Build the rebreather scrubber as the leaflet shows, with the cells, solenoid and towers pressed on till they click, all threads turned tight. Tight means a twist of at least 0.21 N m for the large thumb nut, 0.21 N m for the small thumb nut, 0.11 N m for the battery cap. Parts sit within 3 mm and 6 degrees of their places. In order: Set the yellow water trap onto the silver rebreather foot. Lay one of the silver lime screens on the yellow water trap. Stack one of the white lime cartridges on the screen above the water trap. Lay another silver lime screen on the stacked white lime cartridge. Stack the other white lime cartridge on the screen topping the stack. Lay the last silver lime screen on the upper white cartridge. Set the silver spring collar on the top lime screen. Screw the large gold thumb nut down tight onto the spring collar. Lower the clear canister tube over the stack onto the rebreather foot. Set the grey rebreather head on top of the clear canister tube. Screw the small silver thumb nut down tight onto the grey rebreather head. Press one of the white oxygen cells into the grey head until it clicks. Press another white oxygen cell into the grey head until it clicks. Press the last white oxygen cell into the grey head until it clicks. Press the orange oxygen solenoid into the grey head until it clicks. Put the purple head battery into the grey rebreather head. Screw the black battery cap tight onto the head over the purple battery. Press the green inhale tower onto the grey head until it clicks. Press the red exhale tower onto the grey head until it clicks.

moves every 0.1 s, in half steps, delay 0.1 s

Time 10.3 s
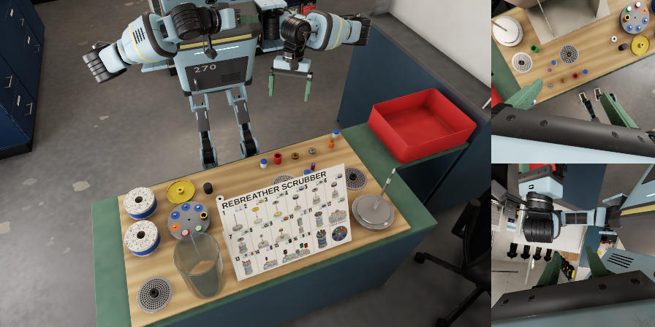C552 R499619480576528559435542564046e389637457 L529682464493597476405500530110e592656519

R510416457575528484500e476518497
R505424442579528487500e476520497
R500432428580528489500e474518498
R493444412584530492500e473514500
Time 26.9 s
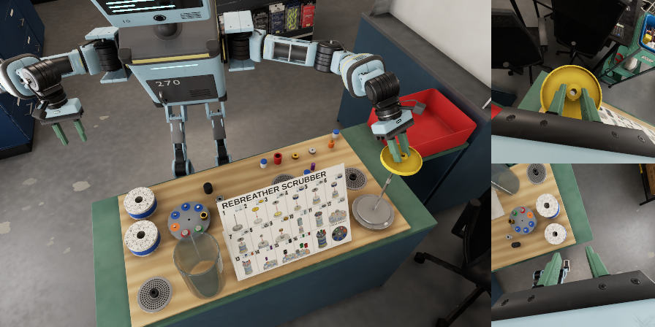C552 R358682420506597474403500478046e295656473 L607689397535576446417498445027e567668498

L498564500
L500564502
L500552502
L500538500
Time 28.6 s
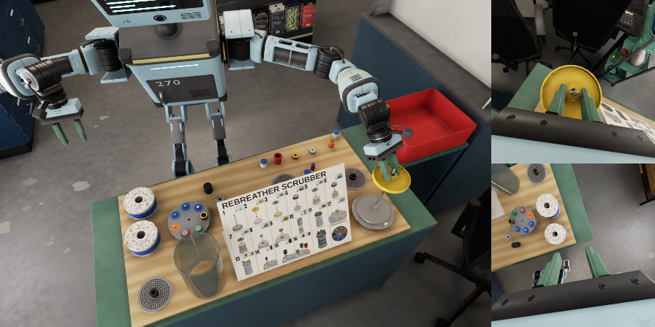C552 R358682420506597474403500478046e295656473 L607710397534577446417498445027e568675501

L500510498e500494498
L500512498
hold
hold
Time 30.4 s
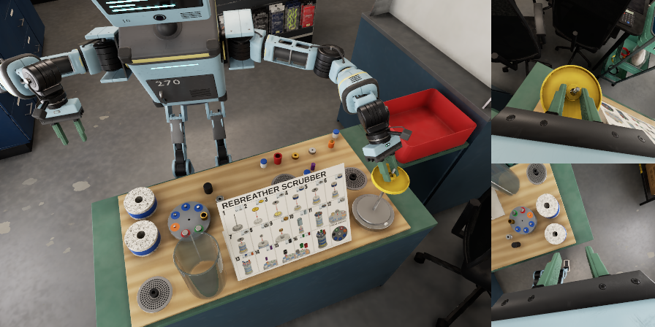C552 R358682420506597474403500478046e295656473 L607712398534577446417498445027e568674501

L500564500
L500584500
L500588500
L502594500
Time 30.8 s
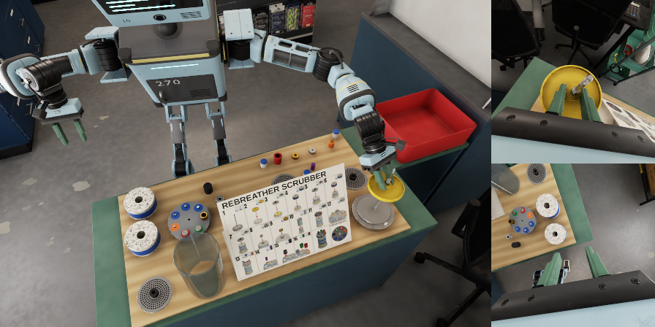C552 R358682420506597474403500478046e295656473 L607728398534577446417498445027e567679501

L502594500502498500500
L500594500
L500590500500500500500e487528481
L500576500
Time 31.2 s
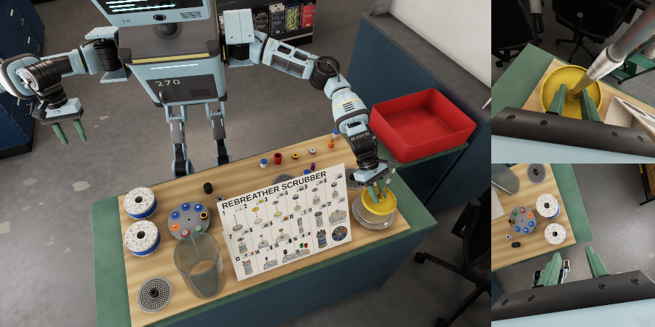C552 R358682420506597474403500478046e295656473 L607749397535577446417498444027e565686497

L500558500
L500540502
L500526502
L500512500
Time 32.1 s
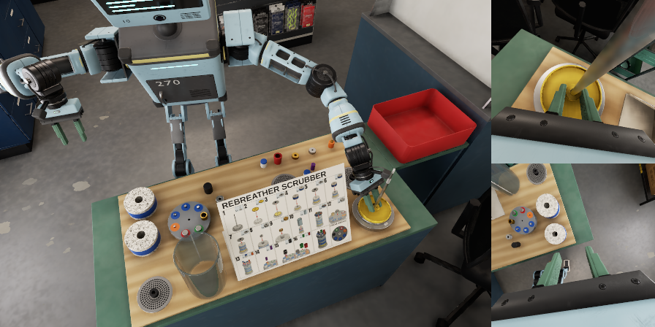C552 R358682420506597474403500478046e295656473 L607759398536576446417499444027e562691495

hold
hold
L500500500500500500519
L500502500
hold
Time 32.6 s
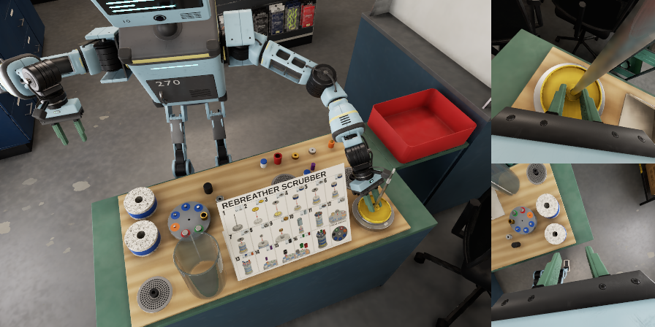C552 R358682420506597474403500478046e295656473 L607759398536576446417499444034e562690495

hold
hold
hold
L502470500500498502500
L502434500500496502500
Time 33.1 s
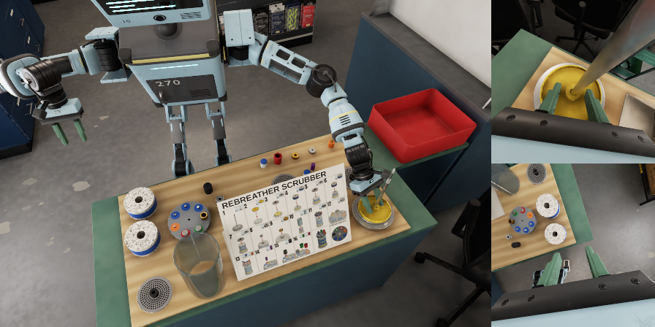C552 R358682420506597474403500478046e295656473 L607759398535577446417499444046e562691495

L500398500500494500500
L498382502502490500500
L498372502500488500500
L498374502500486500500
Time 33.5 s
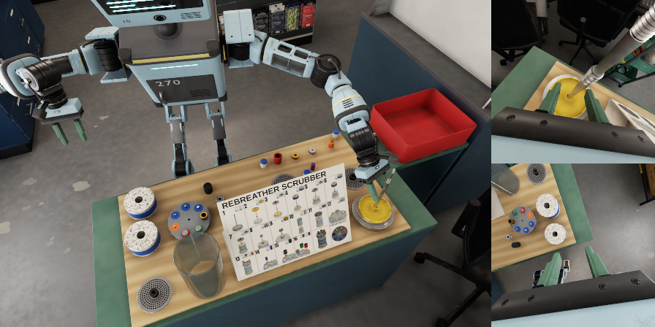C552 R358682420506597474403500478046e295656473 L607732398539577449421498438046e567681500

L498374502500486500500e506456500
L494376502500486500500
L492374503502484500500
L488374505502482500500
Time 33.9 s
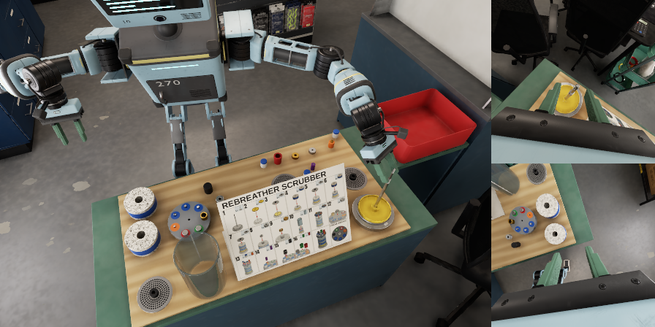C552 R358682420506597474403500478046e295657473 L606708399543577453428498431046e568674500

L481376507500482500500
L473380508500484500500
L455390515500484500500e490460477
L434412519500484498500e491468483
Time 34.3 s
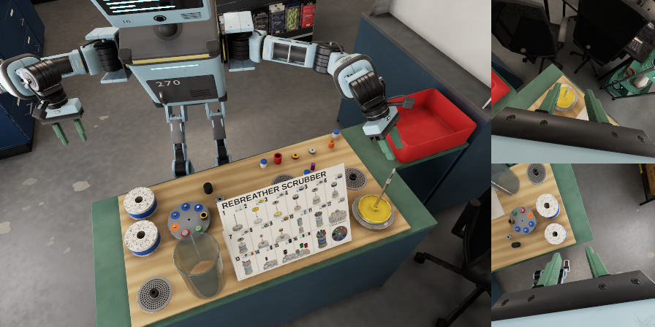C552 R358682420506597474403500478046e295656473 L599679401549577460438498421046e565665494

L418470526500482498500e498492496
L404532527502484500500e505510510
L403568529502486500500
L405580529500486500500
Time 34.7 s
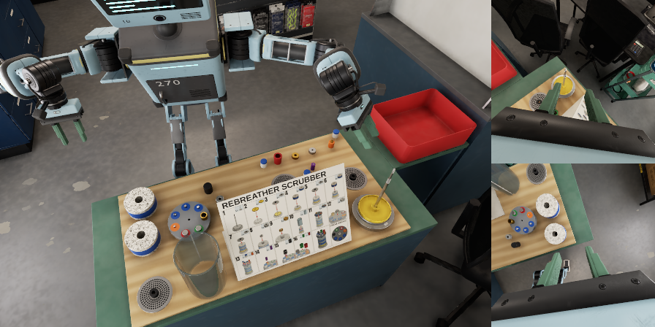C552 R358682420506597474403500478046e295657473 L579680407554577466448499415046e566665495

L403586529500486502500
L403586529502488502500
L404584527
L404584527502496500500
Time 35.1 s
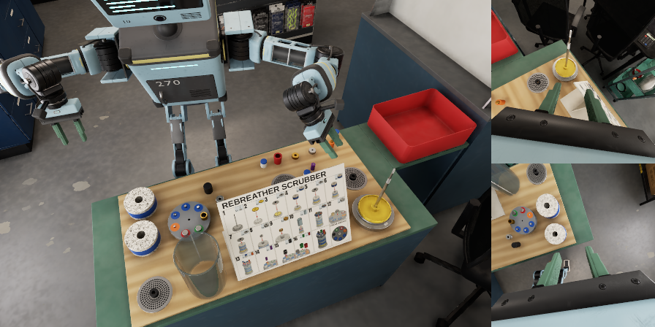C552 R358682420506597474403500478046e295657473 L558698413557577471455499411046e565671493

L404584527e486526475
L407584529e484526475
L415590532e484534477
L427598532
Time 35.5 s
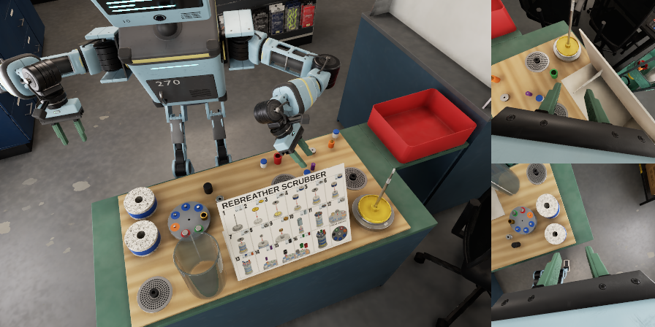C552 R358682420506597474403500478046e295656473 L538716419557577472456500410046e561678488

L445606536
L463612539
L481616541e497544512
L495616540e501538518
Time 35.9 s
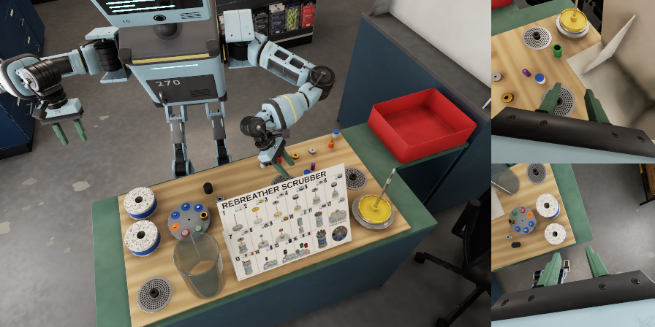C552 R358682420506597474403500478046e295656473 L529741427558577473457500410046e559689487

L503596534e502532520
L508572525e503524518
L505544512
L502524504
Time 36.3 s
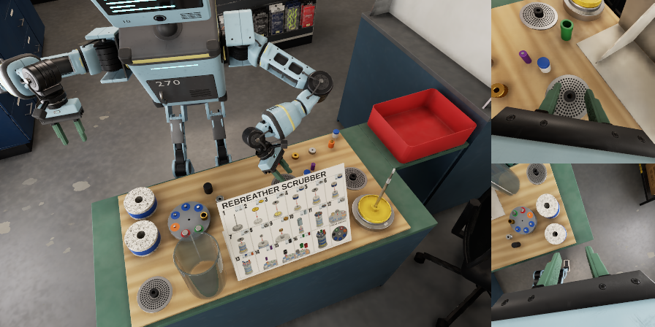C552 R358682420506596474403500478046e295656473 L531757432558577473457501410046e559694490

L500512500
hold
hold
L500500500
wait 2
L498528498
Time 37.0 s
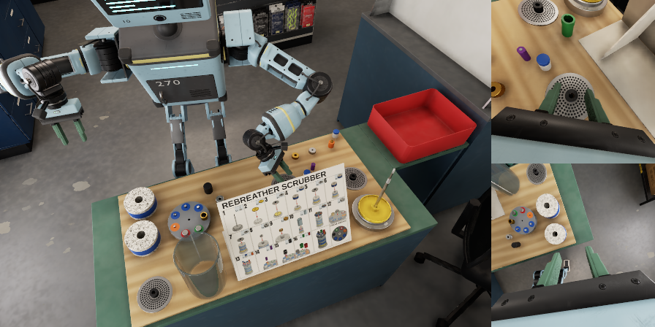C552 R358682420506597474403500478046e295656473 L531759433557577473457500410046e559695491

L498554498498500500500
L500544500
L500518500
hold
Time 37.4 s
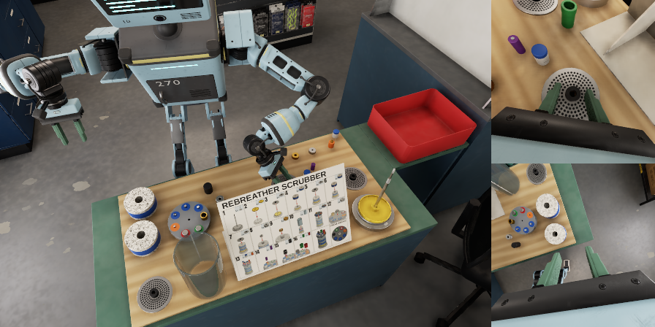C552 R358682420506597474403500478046e295656473 L531767432558577472457500410046e557699490

hold
hold
L500500500500500500475
hold
hold
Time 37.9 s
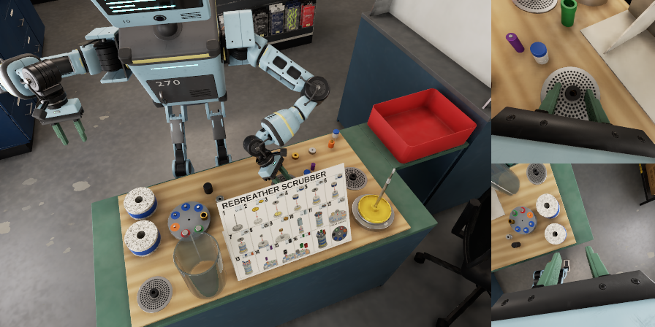C552 R358682420506597474403500478046e295656473 L530767432558577472457500410043e557699490

hold
hold
hold
hold
L500500500500500500490
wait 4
L500470500
L498434496e512468499
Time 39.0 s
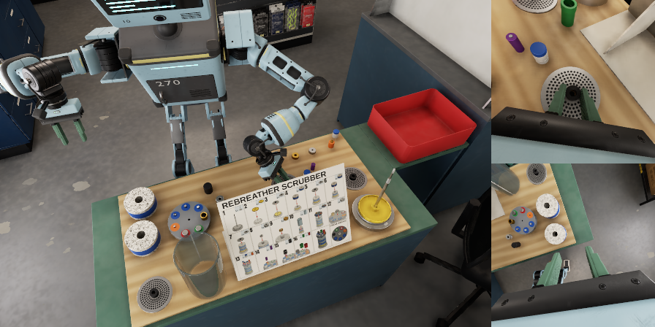C552 R358682420506597474403500478046e295657473 L530766432558577472457500410027e557698490

L493406487500504500500e513456493
L489388481500508500500e511454491
L492380477502508500500e511454491
L494380475500508500500e507454490
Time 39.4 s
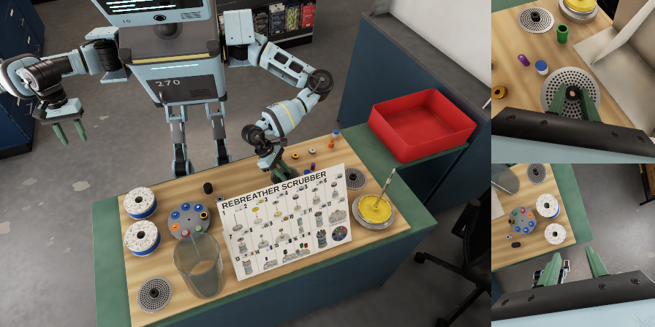C552 R358682420506597475403500478046e295656473 L529748430556577470454499411027e560691489

L498380474500510500500e505454492
L500380472500512500500e505454492
L506384470500512500500e504454494
L514384469500512498500e504454496
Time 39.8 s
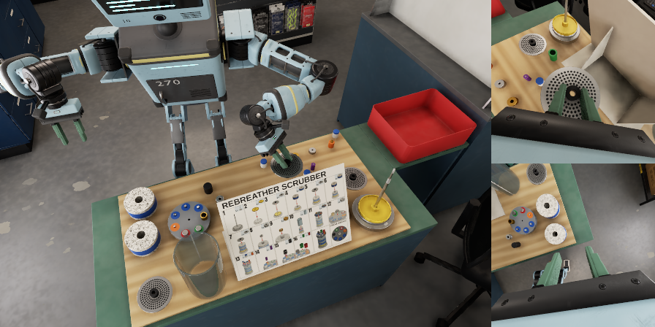C552 R358682420506597475403500478046e295657473 L528719424553578465446499416027e561678488

L529386464500512498500e506454502
L543398461500514500500e507458511
L568418457498514500500
L588440455498514500500
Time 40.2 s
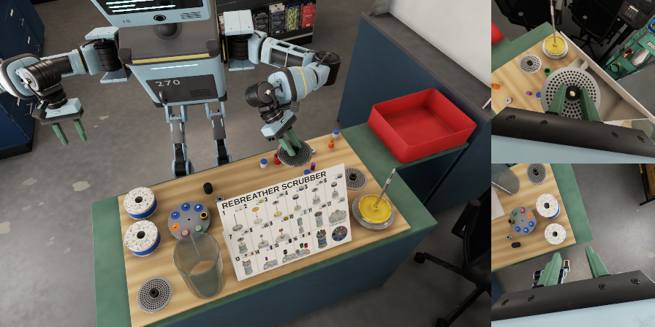C552 R358682420506596474403500478046e295656473 L534697417550577461439500421027e562671488

L600452454500514500500
L604456452500514500500
L606458452498514500500
L606460454498514498500
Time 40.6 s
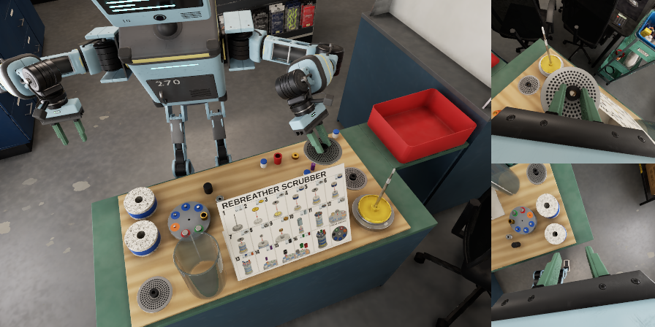C552 R358682420506597474403500478046e295656474 L558684406544578455429499429027e566667495

L604460454498512498500
L604460452498512500500e493480485
L604462454500512500500
L605470462500510498500
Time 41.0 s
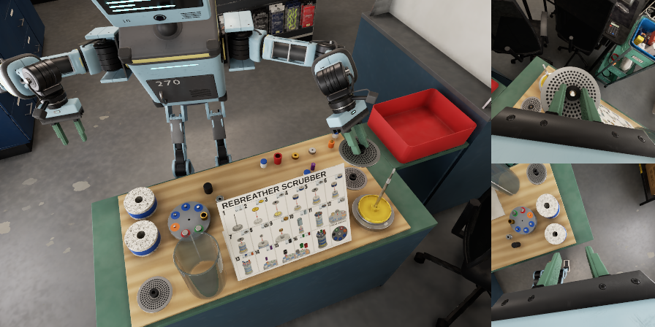C552 R358682420506597474403500478046e295657473 L581676396539577450423498436027e564663492

L606502482498510498500
L598536504498510498500
L573552522500508498500
L542550527
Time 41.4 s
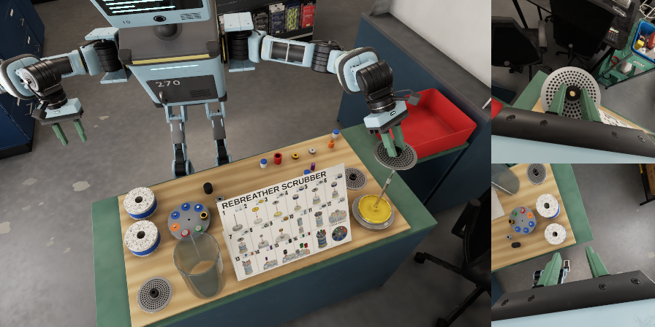C552 R358682420506597474403500478046e295657473 L603678394536577447418498442027e564665492

L521536520500502500500
L507522511
L502510504
L500504502
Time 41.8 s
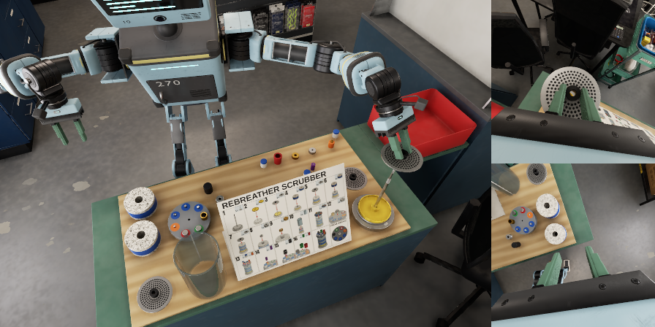C552 R358682420506597474403500478046e295657473 L607684397535577446417498444027e566667496

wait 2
L500500500
hold
L500504500
L500522500
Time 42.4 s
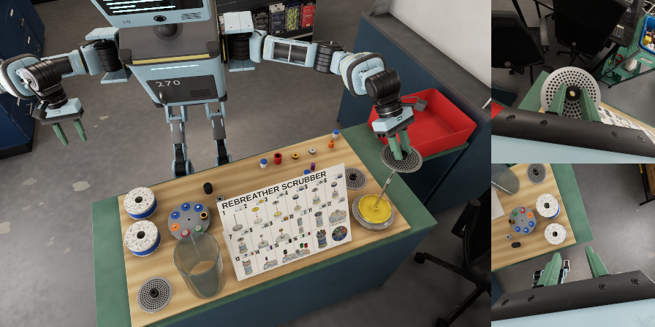C552 R358682420506597474403500478046e295657473 L607685398535577446417498444027e566667497

L500542500498500498500
L500556500e507514519
L500562500e505514514
L500564500e503516510
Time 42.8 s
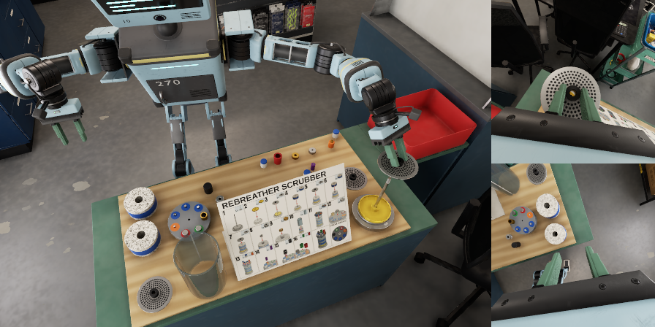C552 R358682420506596474403500478046e295656474 L607696397536576446418499443027e567670500

L500564502e503518508
L500550500e504510506
L500538500e502508504
L500526500
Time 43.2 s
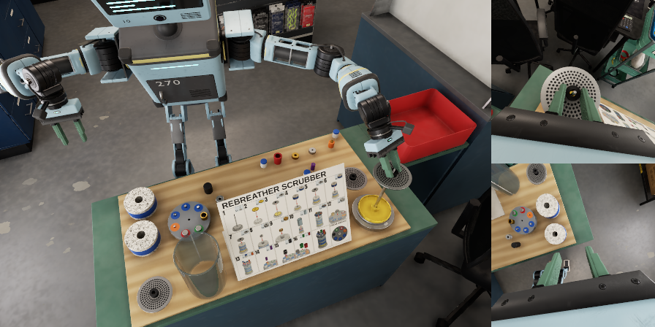C552 R358682420506597475403500478046e295656473 L607707397536576446418499443027e568673501

L500520500
L500520500
L500512500
L500508500
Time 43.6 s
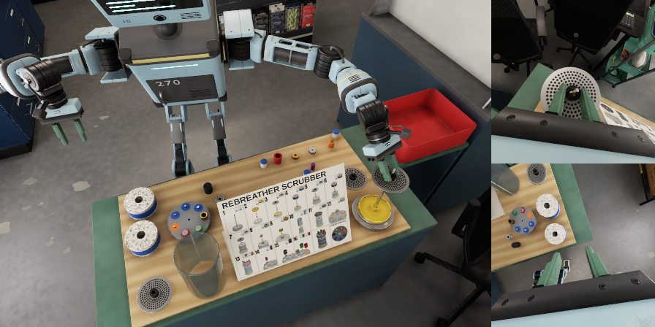C552 R358682420506597474403500478046e295656473 L607712397536576446418499443027e568675501

L500502500
hold
hold
L500534500
L500572500
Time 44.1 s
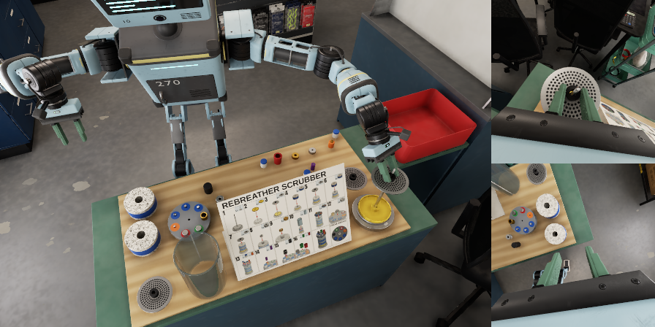C552 R358682420506597474403500478046e295656473 L607713397536576446418498443027e568675501

L500596500
L500600500
L500602502
L500598502
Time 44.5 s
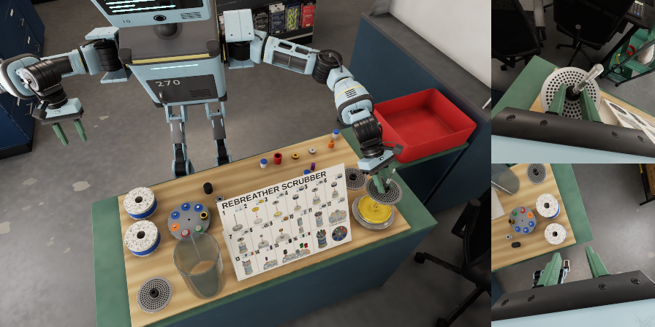C552 R358682420506597474403500478046e295656473 L607734397536576446418499443027e567683500

L500584500
L500566500e489520483
L500546500
L500528500
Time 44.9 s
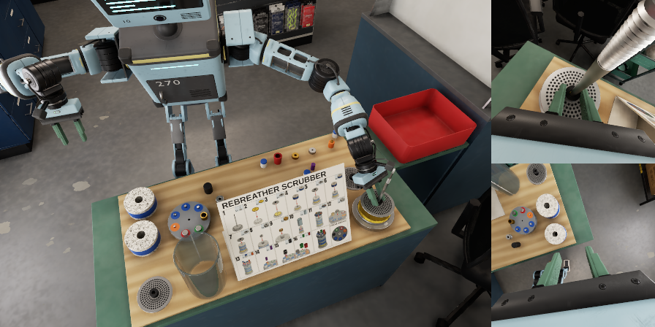C552 R358682420506597474403500478046e295656473 L607751397536576446418499443027e564688497

L500514502
L500504502
hold
hold
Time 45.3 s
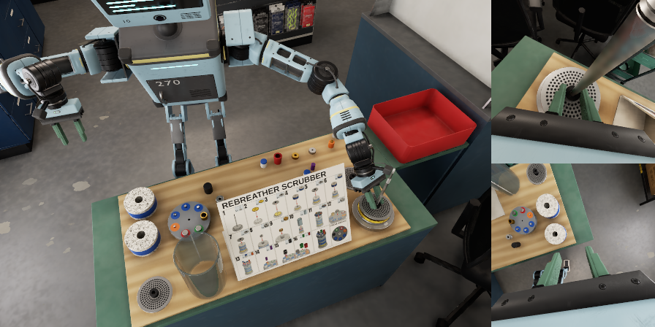C552 R358682420506597474403500478046e295656473 L607753397536576446418499443027e564689496

L500500500502500502519
hold
L500500500500500500500
hold
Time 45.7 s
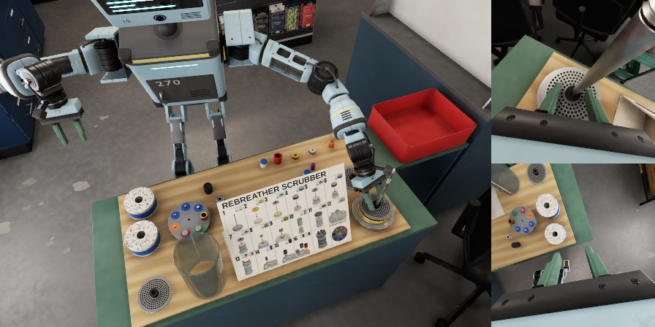C552 R358682420506597474403500478046e295656473 L607753397536576446418499443046e564688496

L500500500
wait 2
R500488500500496500540 L500468500500500500540
R502476500500492500540 L498434500500500500540
R506466498500486500540 L494402502500500500540
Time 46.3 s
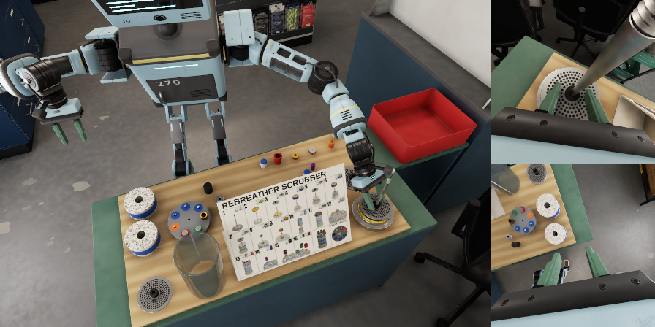C552 R358680420506596474403500476053e295656473 L607749397536576446418499443054e565686498

R511464493500482500540 L486388501500500500540
R519478485500480500531 L478382502500500500530
R526500480500480500500 L468382503
R526520478500478500500 L454388504e509462517
